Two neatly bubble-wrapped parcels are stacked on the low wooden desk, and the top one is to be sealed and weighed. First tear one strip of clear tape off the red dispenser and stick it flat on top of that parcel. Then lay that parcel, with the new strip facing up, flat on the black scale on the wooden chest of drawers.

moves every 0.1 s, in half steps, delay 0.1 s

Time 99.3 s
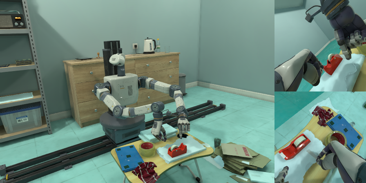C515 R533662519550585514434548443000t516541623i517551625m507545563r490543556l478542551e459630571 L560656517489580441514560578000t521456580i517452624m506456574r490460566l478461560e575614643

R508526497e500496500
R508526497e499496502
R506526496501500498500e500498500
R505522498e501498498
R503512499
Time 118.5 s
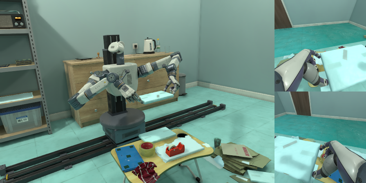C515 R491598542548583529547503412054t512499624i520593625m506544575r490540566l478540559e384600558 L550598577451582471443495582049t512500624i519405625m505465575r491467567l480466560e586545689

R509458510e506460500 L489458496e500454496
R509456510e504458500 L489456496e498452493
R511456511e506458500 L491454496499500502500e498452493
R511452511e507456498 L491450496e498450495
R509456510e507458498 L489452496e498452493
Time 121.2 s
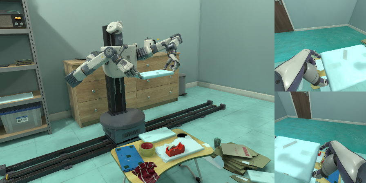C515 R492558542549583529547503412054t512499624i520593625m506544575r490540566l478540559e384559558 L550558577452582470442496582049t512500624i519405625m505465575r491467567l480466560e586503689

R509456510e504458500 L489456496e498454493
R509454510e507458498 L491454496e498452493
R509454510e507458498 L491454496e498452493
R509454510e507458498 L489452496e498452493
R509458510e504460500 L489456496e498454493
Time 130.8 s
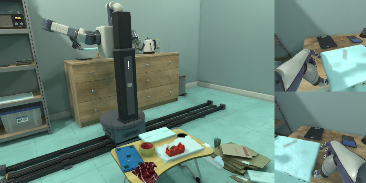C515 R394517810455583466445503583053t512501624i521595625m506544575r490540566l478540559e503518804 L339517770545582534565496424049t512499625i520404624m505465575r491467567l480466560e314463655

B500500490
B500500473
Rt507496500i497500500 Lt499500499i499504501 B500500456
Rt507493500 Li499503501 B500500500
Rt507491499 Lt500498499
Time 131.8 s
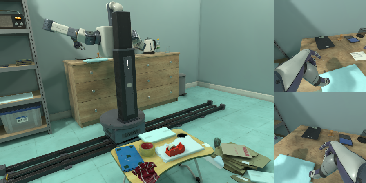C515 R399518813453582468447503585056t522498624i521594625m506544575r490540566l478540559e507518803 L343517774546582533562496422046t519498624i521407626m505465575r491467567l480466560e313463659

hold
hold
hold
hold
hold
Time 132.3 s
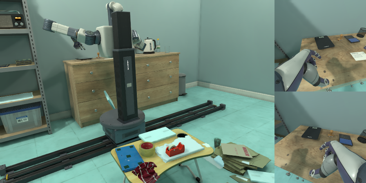C515 R399518812453582468448503585055t522499624i521594625m506544575r490540566l478540559e507518803 L343517774546582533563496422048t516500624i521407626m505465575r491467567l480466560e313463659

hold
hold
hold
hold
hold
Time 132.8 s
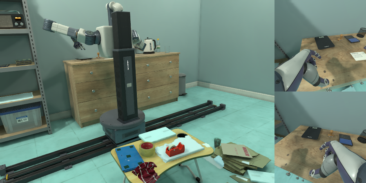C515 R399518812453582468448503585055t522499624i521594625m506544575r490540566l478540559e507518803 L342517774546582533563496422048t516500624i521407626m505465575r491467567l480466560e313463659

hold
R522508493 L498508478e493524478
R544518487502498501500 L496518454500502500500e489542451
R567528481 L494528431
R580532477501496503500 L492532420502502501500
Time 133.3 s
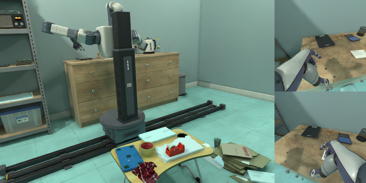C515 R404520811453583468447503585055t522499624i521594625m506544575r490540566l478540559e512518801 L342519768546582533562496422048t516500624i521407626m505465575r491467567l480466560e312467655

R586536477501496503500 L492538414502502501500e503564403
R587536475501494503500 L493538412e511572404
R585536475 L493538412500504500500
R585536475502496501500 L492538414500504500500
R579546473506496502500 L501546419504504501500
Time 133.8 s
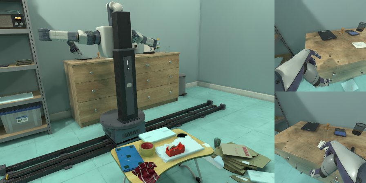C515 R425529805453582468444500583055t522499624i521594625m506544575r490540566l478540559e539511788 L340529746547582533561497421048t516500624i521407626m505465575r491467567l480466560e313482632

R568554468509496505500 L508556428505502504500
R548566465512498507500 L516566446507500509500
R529570464515500506500 L523572462510500512500
R514570465515500506500 L531570475512500513500
R504564467515500506500 L530564484512500513500
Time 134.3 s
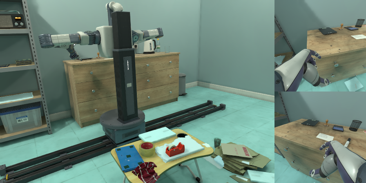C515 R438544797450583475443490582055t522499624i521594625m506544575r490540566l478540559e555486774 L343544732541583538560507420048t516500624i521407626m505465575r491467567l480466560e322495614

R501560468517500506500 L528560487510500512500
R499558470517500506500 L528558489510500512500
R501556470515500506500 L528558489510500512500
R501558470515502506500 L528558489510500512500
R501564468517502506500 L528562487512500513500
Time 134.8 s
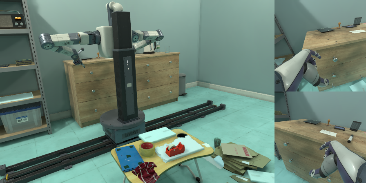C515 R439559789446583486444477579055t522499624i521594625m506544575r490540566l478540559e555491775 L350559729532583546559520422048t516500624i521407626m505465575r491467567l480466560e322495615

R498570465519500507500 L533568487514498514500
R498566465519500507500 L535564488515500512500
R500552472515500506500 L529552492514500509500e483540545
R500532483509500504500 L517530496508500507500e503546503
R501514492 L506516496e509532488
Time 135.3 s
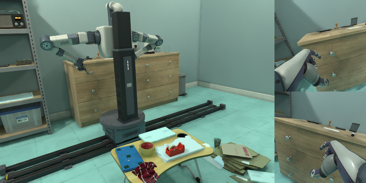C515 R438574782441581498446463576055t522499624i521594625m506544575r490540566l478540559e552505776 L357573727524580554556534425048t516500624i521407626m505465575r491467567l480466560e314497630

R499504497502500501500
L500500500
hold
B500499500
B500494500
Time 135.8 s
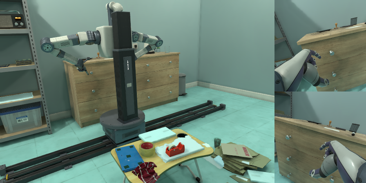C515 R438575781440580499447462575055t522499624i521594625m506544575r490540566l478540559e552507776 L358574726523580555556535425048t516500624i521407626m505465575r491467567l480466560e315501628

R502500501 B499485500
B498473500
B498463500
B499454500
B498446500
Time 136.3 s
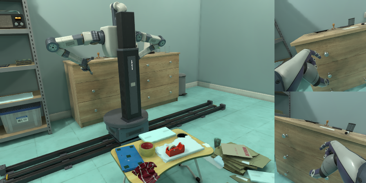C515 R447575786441580499447462575055t522499624i521594625m506544575r490540566l478540559e561507781 L366574731523580555556535425048t516500624i521407626m505465575r491467567l480466560e324501633

B497440500
B497435500
B497431500
B497431500
B497432500
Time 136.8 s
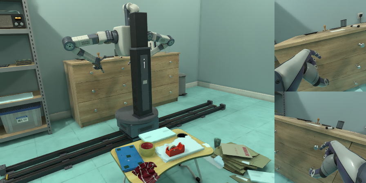C515 R478575806440580499447462575055t522499624i521594625m506544575r490540566l478540559e588507798 L397574750523580555556535425048t516500624i521407626m505465575r491467567l480466560e351501650

B497433500
B498436500
R500500500 B498442500
B497450500
B498457500
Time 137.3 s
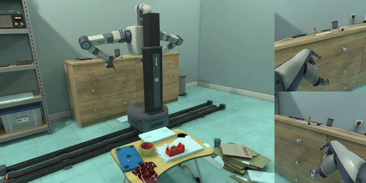C515 R506575823440580498447462575055t522499624i521594625m506544575r490540566l478540559e617507816 L425574768523581555556535425048t516500624i521407626m505465575r491467567l480466560e380501668

B499467500
B499477500
B499488500
hold
hold
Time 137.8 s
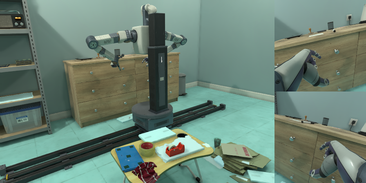C515 R517575830440580499447462575055t522499624i521594625m506544575r490540566l478540559e631507825 L437574775523581555556535425048t516500624i521407626m505465575r491467567l480466560e394501677

hold
hold
hold
hold
hold
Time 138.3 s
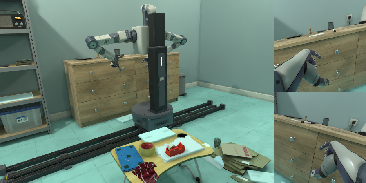C515 R517575830440580499447462575055t522499624i521594625m506544575r490540566l478540559e630507824 L436574775523580555556535425048t516500624i521407626m505465575r491467567l480466560e393501677

hold
R500504500 L500504500
R500510500e500510500 L500510500e500510500
R500516500e500516500 L500516500e500518500
R500524500e500524500 L500524500e501526498
R500530500e500530500 L500530500e501530498
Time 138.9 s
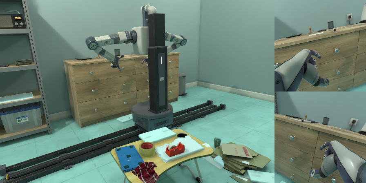C515 R517577830440580499447462575055t522499624i521594625m506544575r490540566l478540559e630509825 L436577775523580555556535425048t516500624i521407626m505465575r491467567l480466560e393503677

R500536500e500536500 L500536500e500536500
R500542500e500542500 L500542500e499542502
R500550500e500548500 L500548500e499548504
R500556500e498554499 L500556500e498552506
R500554500e498552499 L500554500e498550506
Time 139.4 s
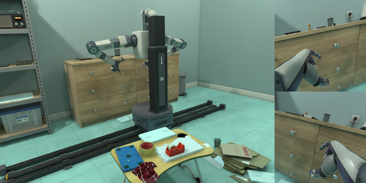C515 R517587830440580499447462575055t522499624i521594625m506544575r490540566l478540559e630519825 L436586775523580555556535425048t516500624i521407626m505465575r491467567l480466560e393513677

R500548500e500546500 L500548500e499548502
R500546500e500546500 L500546500e500548500
R500548500e500548500 L500548500e500550500
R500548500e500548500 L500548500e500548500
R500548500e500548500 L500548500e500548500
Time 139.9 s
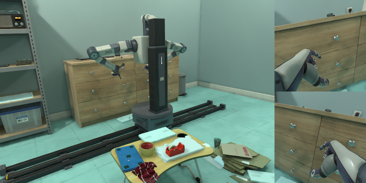C515 R517599830440580499447462575055t522499624i521594625m506544575r490540566l478540559e630531825 L436599775523580555556535425048t516500624i521407626m505465575r491467567l480466560e393525678

R500546500e500546500 L500548500e501548498
R500544500e500544500 L500546500e501546498
R500542500e500542500 L500542500e501542498
R500542500e500542500 L500540500e500540500
R500542500e500542500 L500540500e500540500
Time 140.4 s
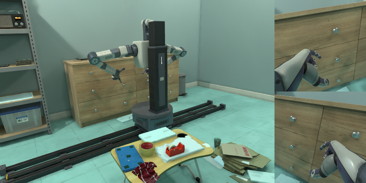C515 R517611830440580499447462575055t522499624i521594625m506544575r490540566l478540559e630543825 L436610775523580555556535425048t516500624i521407626m505465575r491467567l480466560e393537678

R500540500e500542500 L500542500e500540500
R500542500e500542500 L500542500e500542500
R500542500e500542500 L500542500e500542500
R500542500e500542500 L500542500e500542500
R500544500e500544500 L500544500e500544500
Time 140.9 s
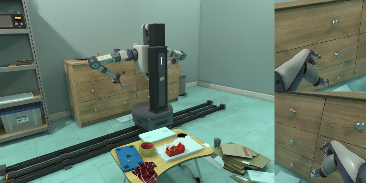C515 R517622830440580499447462575055t522499624i521594625m506544575r490540566l478540559e630553824 L436622775523580555556535425048t516500624i521407626m505465575r491467567l480466560e393547678

R500542500e500544500 L500544500e500542500
R500542500e500542500 L500542500e500542500
R500542500e500542500 L500542500e500542500
R500542500e500542500 L500542500e500542500
R500542500e500542500 L500542500e500542500
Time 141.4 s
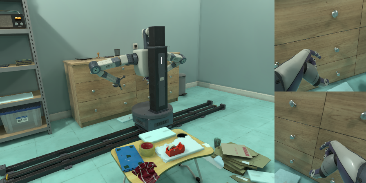C515 R517633830440580499447462575055t522499624i521594625m506544575r490540566l478540559e630564824 L436633775523580555556535425048t516500624i521407626m505465575r491467567l480466560e393558678

R500542500e500542500 L500542500e500542500
R500540500e500542500 L500540500e501542498
R500544500e500544500 L500544500e501544498
R500544500e500542500 L500542500e500542500
R500542500e500540500 L500542500e499540502
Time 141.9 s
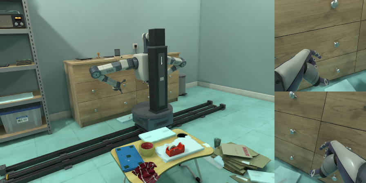C515 R517644830440580499447462575055t522499624i521594625m506544575r490540566l478540559e630575824 L436644775523580555556535425048t516500624i521407626m505465575r491467567l480466560e393569678

R500538500e500540500 L500540500e500538500
R500540500e500540500 L500540500e500540500
R500540500e500540500 L500538500e501540498
R500540500e500540500 L500540500e500540500
R500538500e500540500 L500540500e500540500
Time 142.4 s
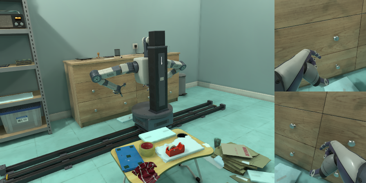C515 R517654830440580499447462575055t522499624i521594625m506544575r490540566l478540559e630585824 L436653775523580555556535425048t516500624i521407626m505465575r491467567l480466560e393579678

R501542498e500542500 L500542500e500542500
R500544500e500542500 L500542500e500542500
R500538500e500538500 L500538500e500538500
R500536500e500536500 L500536500e500536500
R500536500e500536500 L500536500e500536500
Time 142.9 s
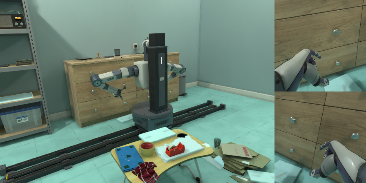C515 R517664830440580499447462575055t522499624i521594625m506544575r490540566l478540559e630595824 L436663775523580555556535425048t516500624i521407626m505465575r491467567l480466560e393589678

R500536500e500536500 L500536500e501536498
R500534500e500536500 L500534500e500536500
R500532500e502534501 L500532500e502536494
R500528500e502532501 L500528500e503534493
R500520500e502522501 L501522498e502526494
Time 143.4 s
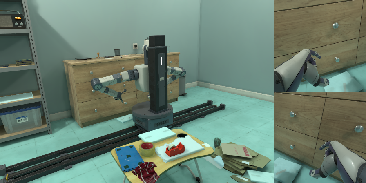C515 R517672830440580499447462575055t522499624i521594625m506544575r490540566l478540559e630604824 L436671775523580555556535425048t516500624i521407626m505465575r491467567l480466560e393598677

R500514500e500514500 L500514500e499516497
hold
hold
hold
Rt493501500
hold
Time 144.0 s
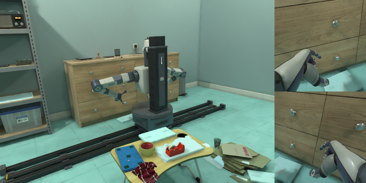C515 R517674830440580499447462575055t522499624i521594625m506544575r490540566l478540559e630607825 L436674775523580555556535425048t516500624i521407626m505465575r491467567l480466560e394601676

hold
hold
hold
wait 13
R489520500496500499500 L493524502497500497500
R475542499491500496500 L485550505494500493500e497520514
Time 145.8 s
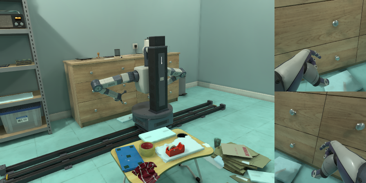C515 R517675830441580499447462575054t515500624i521594625m506544575r490540566l478540559e630607825 L436675775523580555556535425048t516500624i521407626m505465575r491467567l480466560e394601677

R463564496487500495500 L480574507491500490500e498534521
R456574496485500494500 L476588506488498487500
R455580495485500494500 L476594508486498486500
R453582495484500492500 L473596509486498486500
R453580495484500492500 L473594509488498487500
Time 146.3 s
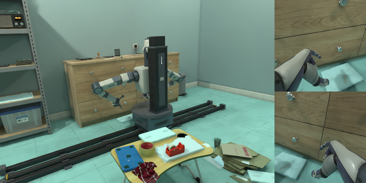C515 R507692829444582489445473579054t515500624i521594625m506544575r490540566l478540559e623624826 L431695776531582548560522423048t516500624i521407626m505465575r491467567l480466560e392608683

R452578497483500494500 L473592509488498487500e504546527
R452582497483500494500 L474594507488498487500e511554521
R454580497486500492500 L474594507488498487500e516558515
R452582497484500492500 L473594509487498489500e522562510
R454580497484500492500 L476590508487498489500e526564504
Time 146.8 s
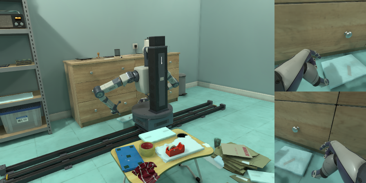C515 R495712827449583477444488582054t515500624i521594625m506544575r490540566l478540559e609640827 L425718778541582540562507422048t516500624i521407626m505465575r491467567l480466560e394621689

R452580497483502494500e431542508 L479576505489500489500e527556502
R456576496485502494500 L484554502492500493500e522542500
R465562497489500496500 L490528503e513522499
R475544499493500495500 L496510500498498499500
R485524499495500496500
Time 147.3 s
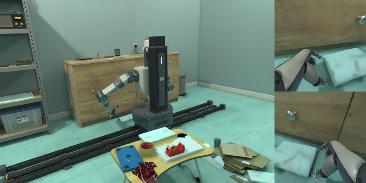C515 R485731826453582467444501583054t515500624i521594625m506544575r490540566l478540559e594650828 L421733779546582534563497422048t516500624i521407626m505465575r491467567l480466560e400633690

R494508500
R500500500500500500500
hold
hold
R500516500 L506514502
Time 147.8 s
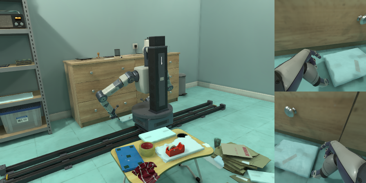C515 R483732826454582465444503582054t515500624i521594625m506544575r490540566l478540559e591651828 L421733779546582534563497423048t516500624i521407626m505465575r491467567l480466560e400633690

R499530497 L509530504e520534497
R497540497498502499500 L513540505500498500500e530546494
R497540497 L514540503e532544495
R496536494 L513534505498498499500e528536500
R494528493 L513528505498498499500
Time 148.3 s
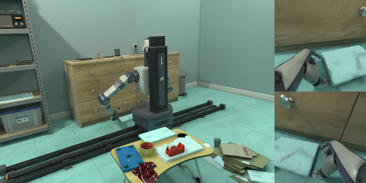C515 R483739825454582465444504583054t515500624i521594625m506544575r490540566l478540559e588655825 L423739780546582535564497423048t516500624i521407626m505465575r491467567l480466560e404640690

R490516492 L512518507
R490506494 L510508508
R488502493 L512502509e505508504
R488500491 L510500508e504508501
Rt501501501 L510500506
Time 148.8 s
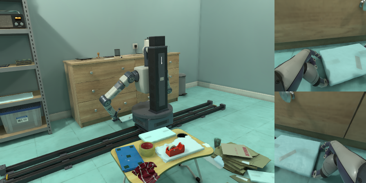C515 R481743823454582466444504583054t513500624i520594625m506544575r490540566l478540559e586658822 L426743782545582535565496424048t514500624i521407626m505465575r491467567l480466560e407645691

Rt504501501i502499501 Lt502500501i501500500
Rt507502502i504497502 Lt505500501i502500499
Rt509502502 Lt507500501i504500499
Rt511502501 Lt509499501
R494494487t512502500i504498500 L513494501t509498501i504499501
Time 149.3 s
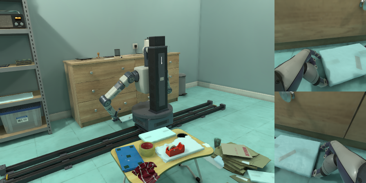C515 R481743824454582466445504583053t514500625i521593626m506544575r490540566l478540559e586658822 L426743782545582534565496424049t513500625i520407624m505465575r491467567l480466560e407645691

R496484477t511499498i503502499 L519484495
R499474470499500502500 L524476492503502499500
R500470466 L525474490
R500468466 L527472491
R500466468497502501500 L526466493503502497500
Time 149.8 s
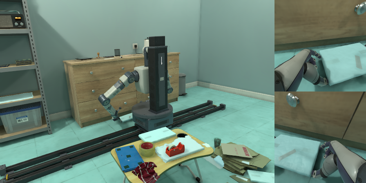C515 R483740821455583467445503583054t515500624i522595625m506544575r490540566l478540559e589657822 L427740779545583534565497424048t513498625i521405625m505465575r491467567l480466560e406642688

R500456468 L526456495503504497500
R501446468497502503500t501500501i499498500 L526446495t504501499i501503500
R504434467t502501502i498496500 L527434496503504499500t506499499
R507426466497502503500t503502502i498495500 L528428494503506499500t508498499i502504500
R510422469499502502500t508502502i502495501 L526424493t512495499i504504501
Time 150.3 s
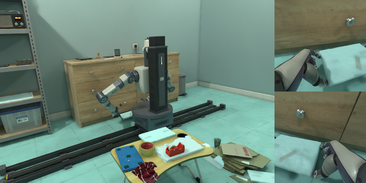C515 R486727815454583468447503585054t511500624i518593625m506544575r490540566l478540559e595653823 L431727776545583534563498423049t512500624i519406625m505465575r491467567l480466560e401633684

R509420471499502502500t512503501i504496501 L528420494501504496500t515496499i504505501
R510420474t514503500 L531420497501504496500t516500500i504506501
R509418476497500503500 L534420500
R509420478t506500499i504500500 L536422501
R510420480t510501499 L536422501t501502501i500498500
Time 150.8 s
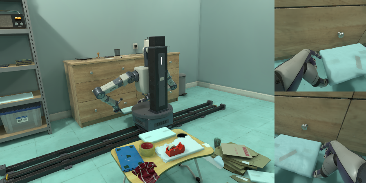C515 R491708811454583470449503586053t510500624i518593625m506544575r490540566l478540559e603647825 L435708773545583533561498421046t514499624i521409625m505465575r491467567l480466560e397620679

R507428481t514501500 L534430500t502501501i500496500
R506436485t515500500i504499501 L532438501t503501502i500494500
R503450486t516500501i504497501 L525450501501504496500t509503502i504494499
R501462487t516501501i504496501 L522460504t511504501
R498474489 L519474505t513504500i504498499
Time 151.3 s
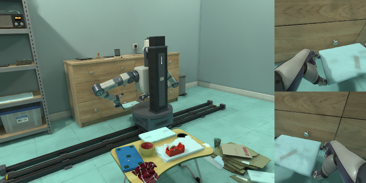C515 R494694810453583469449503586054t513501623i519594625m506544575r490540566l478540559e608640828 L439694772546583533561497421048t509498625i518404625m505465575r491467567l480466560e396612675

L519486505
hold
hold
hold
R491496490 L515496506
R491490490e492502499 L515492506e500500506
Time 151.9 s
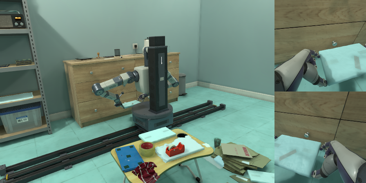C515 R495691809453583469449503586054t515499624i519593625m506544575r490540566l478540559e609638828 L439691772546583532561497421051t509500625i518402624m505465575r491467567l480466560e396610674

R491484490e492494499 L515484506e500494506
R491476490e493486497 L515476506e500486506
R491472490e493482497 L515470506e500480506
R491464490e493476497 L515464506e500474506
R490458492e493470497 L515456506e500468506
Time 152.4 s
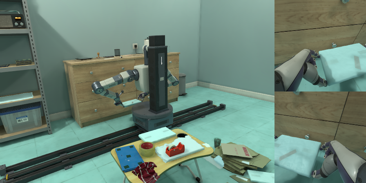C515 R495686809453583469448503586054t515499624i519593625m506544575r490540566l478540559e609635829 L439686771546583532560497420052t508501625i518402624m505465575r491467567l480466560e396606674

R490450492e493466497 L514450508e500462504
R491446490e494462500 L514444508e499460504
R491448490e494464500 L515448506e499462504
R491450490e494466500 L515450506e499464504
R491456490e493470497 L515458506e500468506
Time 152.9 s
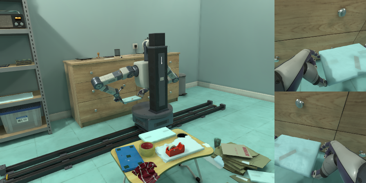C515 R495674809454583469449503586054t515499624i519593625m506544575r490540566l478540559e609624829 L439674772546583532560497420052t509501625i518402624m505465575r491467567l480466560e396595674

R491458490e493470497 L515458506e500468506
R489460489e493470497 L515460506e500468506
R488456491e493468497 L515456506e500466506
R490452492e493466497 L515454506e500464506
R491454490e494466498 L517454506e500466506
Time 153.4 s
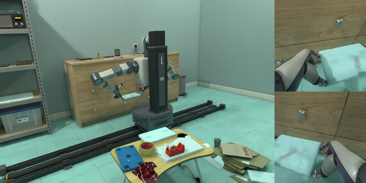C515 R495664809454583469449503586054t515499624i519593625m506544575r490540566l478540559e609614829 L439664771546583532561497420052t509501625i518402624m505465575r491467567l480466560e396584674

R491456490e493466497 L515456506e500466506
R491454490e493466497 L515454506e500466506
R489456489e493468497 L515458506e500466506
R491454490e493466497 L515454506e500466506
R491454490e493466497 L515456506e500466506
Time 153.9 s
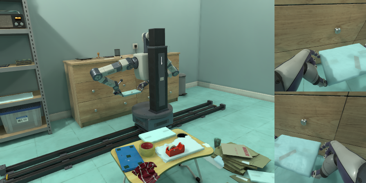C515 R495654809454583469449503586054t515499624i519593625m506544575r490540566l478540559e609603829 L439654771546583532561497420052t509501625i518402624m505465575r491467567l480466560e396574674

R491452490e493466497 L515454506e500464506
R489454489e493466497 L514454508e500464506
R489456489e493466497 L514454508e500466506
R491454490e493464497 L515454506e500464506
R491450490e494464500 L515452506e500462506
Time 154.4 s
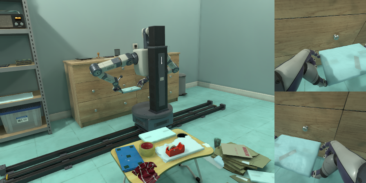C515 R495642809454583469449503586054t515499624i519593625m506544575r490540566l478540559e609592829 L439642772546583532561497420052t508501625i518402624m505465575r491467567l480466560e396563674

R491454490e493466497 L515456506e500466506
R491456490e493466497 L515456506e500466506
R491452490e493466497 L515454506e500464506
R488454491e493466497 L515454506e500466506
R488454491e493466497 L515454506e500464506
